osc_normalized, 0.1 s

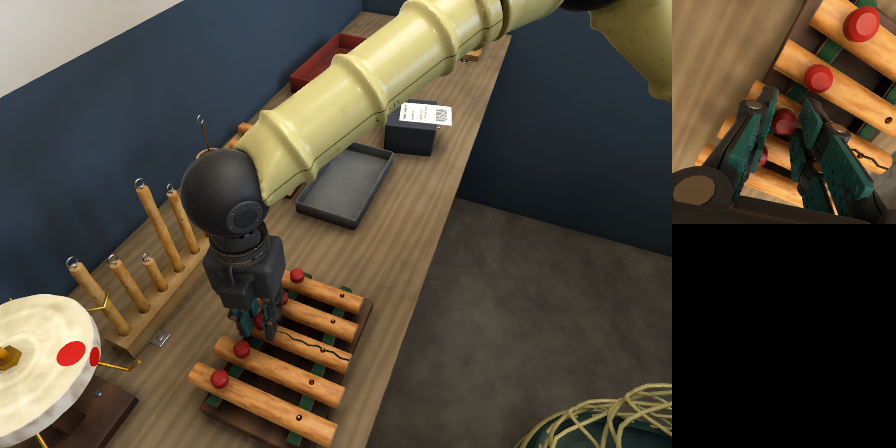R 833 11 84, -1 1 -100, -100 -4 1, 23. Base. Camera 667 279 592, 14 -66 -73, -98 -21 0

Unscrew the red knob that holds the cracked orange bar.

[0.000, 0.000, 0.000, 0.000, 0.000, 0.000, 0.82, 0.000, 0.000, 0.000]
